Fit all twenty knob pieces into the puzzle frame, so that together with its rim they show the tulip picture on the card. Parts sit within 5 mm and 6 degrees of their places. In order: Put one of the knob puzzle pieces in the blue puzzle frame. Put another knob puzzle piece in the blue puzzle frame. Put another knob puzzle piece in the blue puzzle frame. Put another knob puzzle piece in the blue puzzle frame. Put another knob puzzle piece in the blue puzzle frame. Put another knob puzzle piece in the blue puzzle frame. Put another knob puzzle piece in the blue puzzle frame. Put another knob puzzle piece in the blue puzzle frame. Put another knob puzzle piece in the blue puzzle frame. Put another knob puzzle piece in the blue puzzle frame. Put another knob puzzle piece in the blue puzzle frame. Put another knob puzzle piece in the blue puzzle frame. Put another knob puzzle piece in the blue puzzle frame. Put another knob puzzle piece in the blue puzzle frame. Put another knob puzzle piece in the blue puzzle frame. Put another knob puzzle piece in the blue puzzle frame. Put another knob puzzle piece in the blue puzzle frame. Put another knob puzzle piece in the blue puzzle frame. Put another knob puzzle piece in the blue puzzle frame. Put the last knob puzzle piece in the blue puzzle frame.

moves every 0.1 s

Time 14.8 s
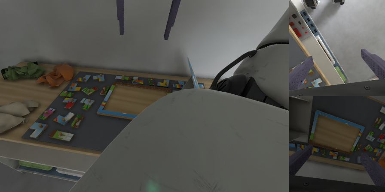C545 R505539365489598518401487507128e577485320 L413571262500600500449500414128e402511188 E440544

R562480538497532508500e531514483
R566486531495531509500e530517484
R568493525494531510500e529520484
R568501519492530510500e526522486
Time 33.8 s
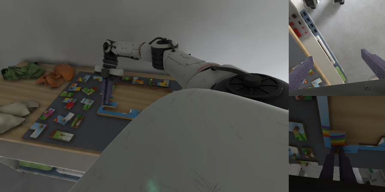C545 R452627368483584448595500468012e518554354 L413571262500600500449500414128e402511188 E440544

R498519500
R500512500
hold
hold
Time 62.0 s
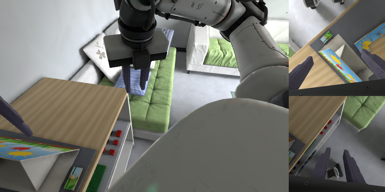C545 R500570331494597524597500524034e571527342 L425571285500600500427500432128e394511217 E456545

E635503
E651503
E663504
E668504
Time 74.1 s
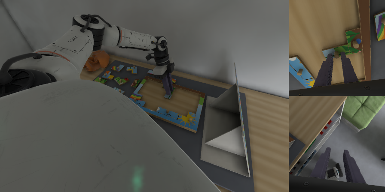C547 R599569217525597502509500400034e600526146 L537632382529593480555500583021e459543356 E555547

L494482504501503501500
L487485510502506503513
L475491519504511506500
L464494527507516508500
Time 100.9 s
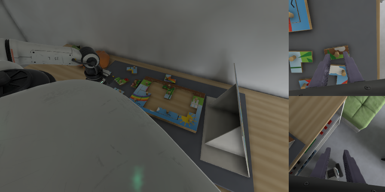C547 R599570217525597502509500400034e600527146 L452632360500600500459500409034e396536319 E555547

hold
hold
L501500500
hold
L501500500
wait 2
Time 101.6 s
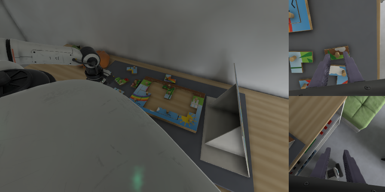C547 R599570217525597502509500400034e600527146 L453632360500600500459500409034e396536319 E555547

L500507500
L500514500500500500493
L500513500
L500509500
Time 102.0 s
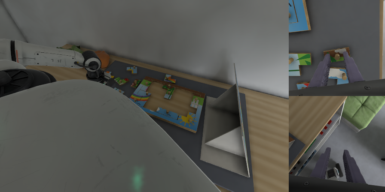C547 R599570217525597502509500400034e600527146 L453637360500600500459500409029e397536321 E555547

L500505500
hold
hold
L500499500500500500473
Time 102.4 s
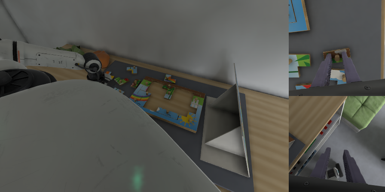C547 R599570217525597502509500400034e600527146 L453638360500600500459500409027e398536322 E555547

hold
hold
hold
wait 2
L500490500
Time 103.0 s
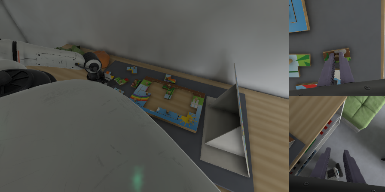C547 R599570217525597502509500400034e600527146 L453637360500600500459500409012e398536322 E555547

L501479501
L507475505500496500500e499503498
L516478510500490500500
L528484518499483500500
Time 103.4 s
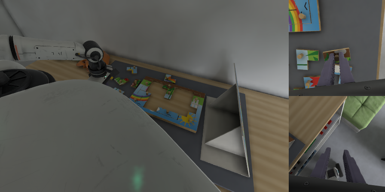C547 R600570217525597502509500400034e600527146 L458627363500600500470500405012e398536321 E555547

L538491525499476500500
L545497530500472500500
L549499532501470500500
L550500532501469500500
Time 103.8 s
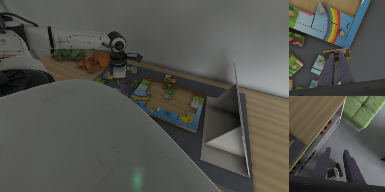C547 R599570217525597502509500400034e600527146 L478625376500600499513499401012e413537339 E555547

L550500532501469500500
L549500532501468500500
L549500533501468500500
L550500533502469500500e554500520
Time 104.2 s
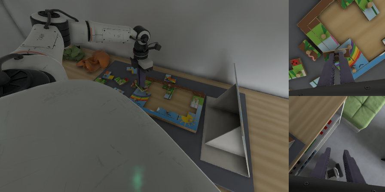C547 R599570217525597502509500400034e600527146 L501626390499600498558499419012e436539352 E555547

L549500532502470499500
L544500530502472499500
L536503525501476500500
L526504519501483500500
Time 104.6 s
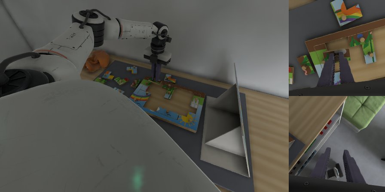C547 R599569217525597502509500400034e600527146 L519626401500600499585500447012e460540356 E555547

L516508512501489500500
L507514506
L501518502501499500500
L499513501
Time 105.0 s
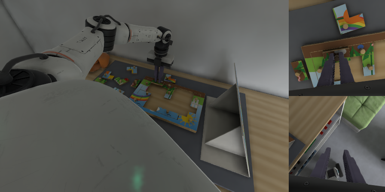C547 R599569217525597502509500400034e600527146 L522632404500600500589500454012e468543356 E555547

hold
hold
hold
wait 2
L499500501
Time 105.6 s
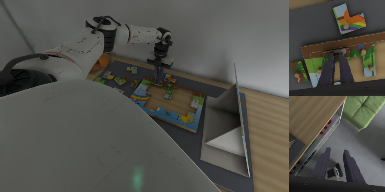C547 R599569217525597502509500400034e600527146 L522632404500600500588500453012e468544355 E555547

L499501501
L500503500
L500505500
L500505500
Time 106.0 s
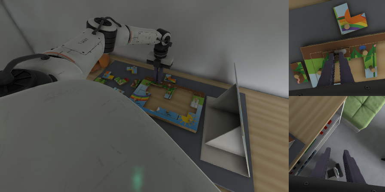C547 R599569217525597502509500400034e600527146 L522634404500600500588500453012e469544355 E555547

L500504501
L500503501
L500502501
L500501501
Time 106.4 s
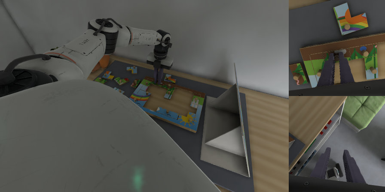C547 R599569217525597502509500400034e600527146 L522635404500600500588500453012e470545355 E555547

hold
hold
L500501501500500500510
L501500501500500500509
hold
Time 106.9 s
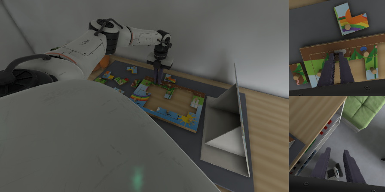C547 R599569217525597502509500400034e600527146 L522635404499600500589500454015e470545355 E555547

hold
L500500500
hold
L499498500
L500489500
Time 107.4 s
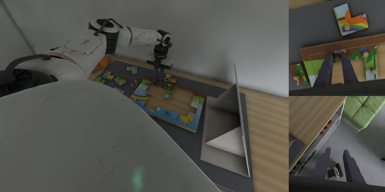C547 R599569217525597502509500400034e600527146 L522635404500600500589500454021e470545355 E555547

L499483500500498500500
L495484500501493499500
L489488501501486499513
L482491503501476500500
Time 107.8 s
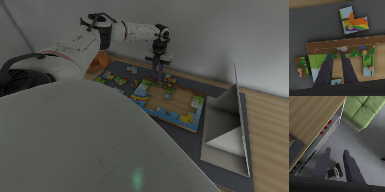C547 R599569217525597502509500400034e600527146 L519628405501600501593500464021e464542356 E555547

L478493503502468500500
L474496503503463500500
L472499504503460500500
L471500504503459500500
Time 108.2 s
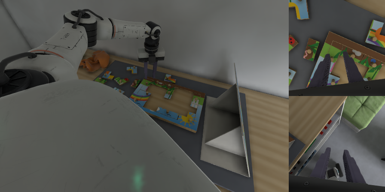C547 R600569217525597502509500400034e600527146 L508626407499600505598500518034e454540356 E555547

L471500504502460501500e483495498
L470500503502460502500e487495498
L472501503502460502500
L475506503502464502500
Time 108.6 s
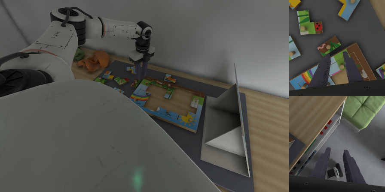C547 R600569217525597502509500400034e600527146 L495626408493600507569500572034e447538355 E555547

L479510503501471502500
L485513502500480502500
L491512501500488501500
L497507500
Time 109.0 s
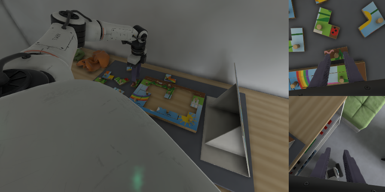C547 R599569217525597502509500400034e600527146 L488631409489599505542500591034e447540354 E555547

hold
hold
L500507499
L500514499500500500493
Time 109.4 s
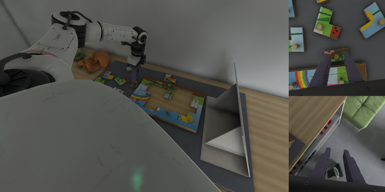C547 R599569217525597502509500400034e600527146 L488633409489599505541500591034e447541355 E555547

L500513500
L501509500
hold
hold
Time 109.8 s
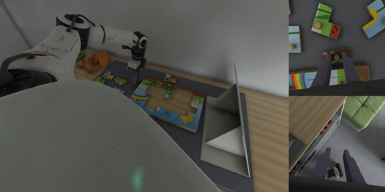C547 R599569217525597502509500400034e600527146 L489637409489599505541500591027e448542355 E555547

L499500500501500500473
hold
hold
L500500500
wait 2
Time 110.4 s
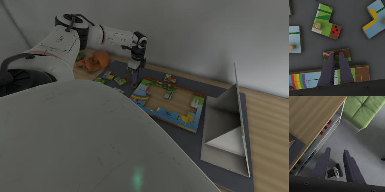C547 R599569217525597502509500400034e600527146 L488637409489599505541500591012e448542355 E555547

L500489500
L502479500500501500500
L509476497499506500500
L518477494499512501500
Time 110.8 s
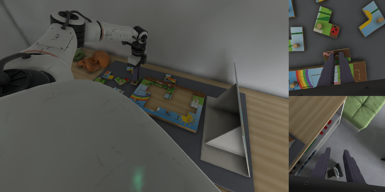C547 R600569217525597502509500400034e600527146 L490630408490599506545500589012e446540354 E555547

L531484491500521501500
L543491487500530500500
L551496485500536500500e523496504
L556499483500539500500e528497503
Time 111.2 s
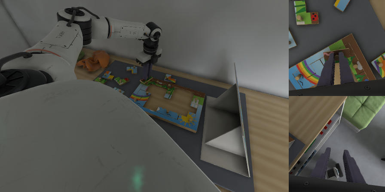C547 R599569217525597502509500400034e600527146 L508625403492599510578500562012e453538356 E555547

L558500483500540499500e532499503
L557501483500540499500
L557500483500540499500
L556500483500539499500
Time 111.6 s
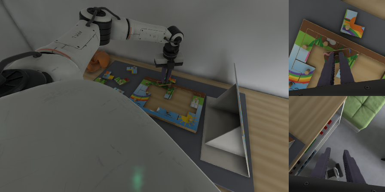C547 R599570217525597502509500400034e600527146 L533625395499599512600500505012e468539356 E555547

L551501484500535500500
L543502486500530500500
L530504490500522499500
L519507494500514499500
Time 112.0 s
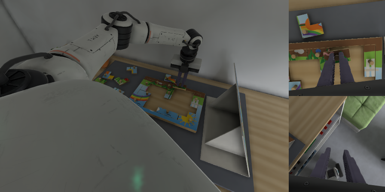C547 R599570217525597502509500400034e600527146 L552626389504599511592500460012e481541354 E555547

L509513498500507499500
L503518500
L500513500
hold
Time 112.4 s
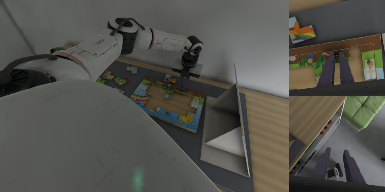C547 R599570217525597502509500400034e600527146 L554632388506599511589500455012e484544352 E555547

hold
hold
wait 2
L500501501
L500503501
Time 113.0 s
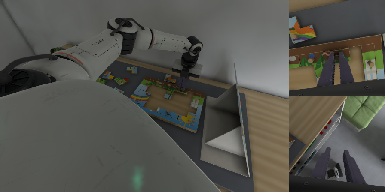C547 R599570217525597502509500400034e600527146 L554633388506599511589500455012e484544353 E555547

L500505500
L500505500
L499504500
L499503501
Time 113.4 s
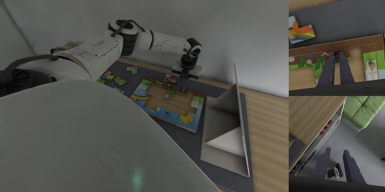C547 R599570217525597502509500400034e600527146 L554634388506599511589500455012e484545352 E555547

L499502501
L500501501
hold
hold
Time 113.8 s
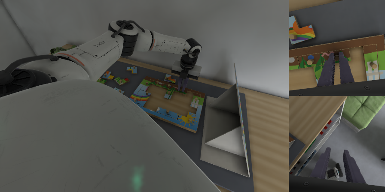C547 R599570217525597502509500400034e600527146 L554635389506599511589499455012e485545352 E555547

L500500500501500500510
L500500500500500500509
hold
hold
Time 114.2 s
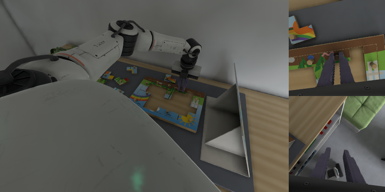C547 R599570217525597502509500400034e600527146 L554635389506599510589499455019e485545352 E555547

hold
hold
hold
L500494500
L500485500
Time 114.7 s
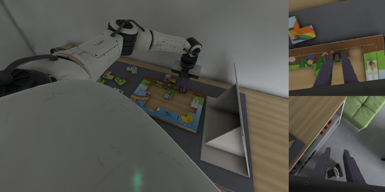C547 R599570217525597502509500400034e600527146 L554633389506599511589500455021e484545352 E555547

L494482499
L485485496500500501513
L472490494
L460493492499499501500
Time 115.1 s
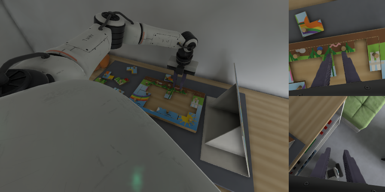C547 R599570217525597502509500400034e600527146 L545627387505599511589500455034e475541355 E555547

L450495489498499501500
L445498487498499501500
L444500487498499501500
L443501487497500501500
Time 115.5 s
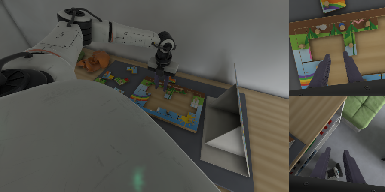C547 R599570217525597502509500400034e600527146 L521626381504600509590500456034e452539355 E555547

L443501487497500501500
L443501487498499501500
L443500488498499501500
L443500488497500502500
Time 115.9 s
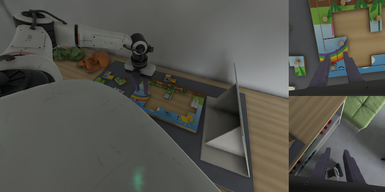C547 R600570217525597502509500400034e600527146 L495626376503600506590500457034e428538348 E555547

L443501487
Re500500499 L443501487498499501500e456502468
L443500487498499501500e459503465
L444500487498499501500e463503462
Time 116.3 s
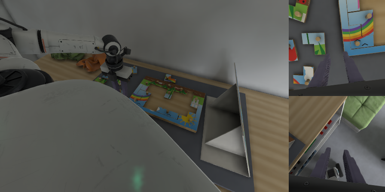C547 R600569217525597503509500400034e600527146 L470626370502600504591500458034e408538334 E555547

L443501487498499502500
L444501487498499501500
L448504488498500501500
L454508490498500501500e484498469
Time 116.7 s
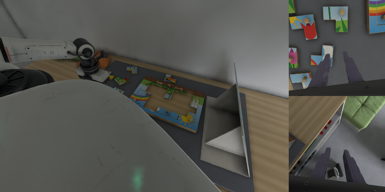C547 R600569217525597502509500400034e600527146 L446627365501600501591500458034e395537317 E555547

L465512493e490501480
L478514496499499501500e496500489
L488510497
hold
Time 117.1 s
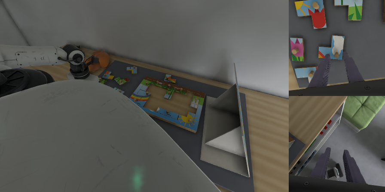C547 R599569217525597502509500400034e600527146 L437632363500600500591500459034e391537310 E555547

hold
hold
L500507500
L500514501500500500493
L500513500
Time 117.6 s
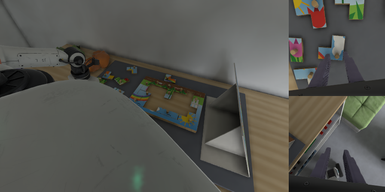C547 R599569217525597502509500400034e600527146 L437635364500600500591500459034e392537312 E555547

L500508500
L500504500
hold
hold
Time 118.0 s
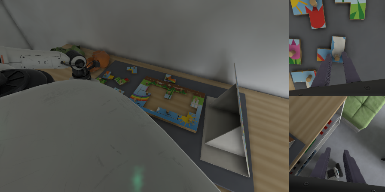C547 R599569217525597502509500400034e600527146 L437638363500600500591500459027e392537313 E555547

L500500500500500500473
hold
L500500500
hold
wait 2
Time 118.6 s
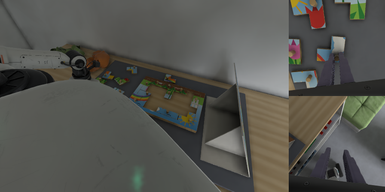C547 R599569217525597502509500400034e600527146 L437638363500600500591500459012e392537312 E555547

L500489500
L502479500500501500500e496500492
L509476500500505500500
L519478500500511500500
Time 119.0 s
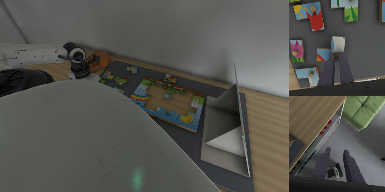C547 R600569217525597502509500400034e600527146 L440629364500600500589500454012e392537311 E555547

L532484499500519501500
L545491499500526500500
L554497499499530500500e522505535
L558499499499533500500
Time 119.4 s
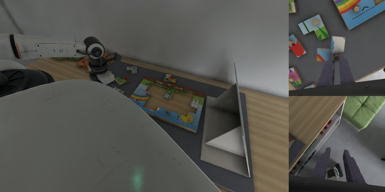C547 R600569217525597502509500400034e600526146 L461625363499600500563500422012e398536322 E555547

L560500500500534499500
L559500499500533499500
L559500499500533499500
L558500499500533499500
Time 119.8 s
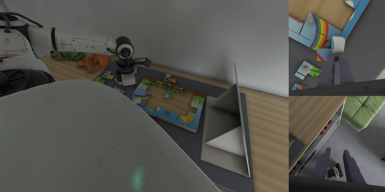C547 R600569217525597502509500400034e600526146 L487625362500600500515500401012e415537340 E555547

L553500499500530499500
L545501499500525500500
L531504499501518500500e528499515
L519507500501511499500
